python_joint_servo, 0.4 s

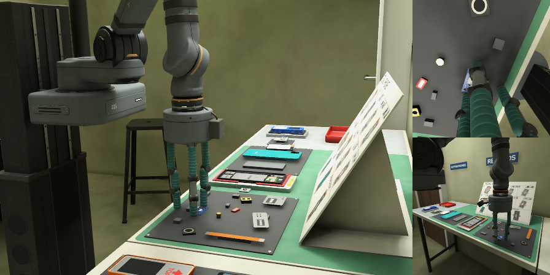R joints 20 11 37 137 -2 7 -2, 431 -190 15, 0 0 -100, -51 -86 0, 50. Torso joints 807. Base. Camera 781 -1026 358, -34 91 -22, 94 34 -3
arm.servo_j([0.350, 0.196, 0.649, 2.389, -0.040, 0.115, -0.032])
arm.gripper.move(0.050)
torso.move(0.807)
base.move(0.000, 0.000, 0.000)

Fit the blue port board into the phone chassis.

arm.servo_j([0.342, 0.183, 0.526, 2.407, -0.066, 0.235, -0.046])
arm.gripper.move(0.048)
